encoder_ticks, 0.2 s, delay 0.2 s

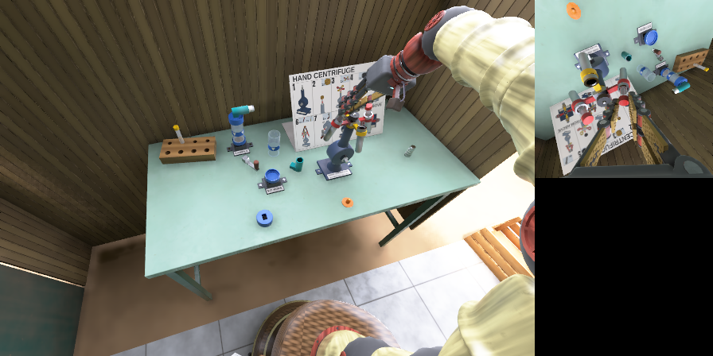R joints 1 -1 18 86 28 60 -22, 637 98 305, 33 39 -86, -23 92 33, 19. Torso joints 55. Base. Camera 47 208 717, 57 13 -81, 22 -98 0
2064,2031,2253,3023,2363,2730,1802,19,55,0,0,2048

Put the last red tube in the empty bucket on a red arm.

2064,2032,2252,3022,2363,2731,1802,30,55,0,0,2048
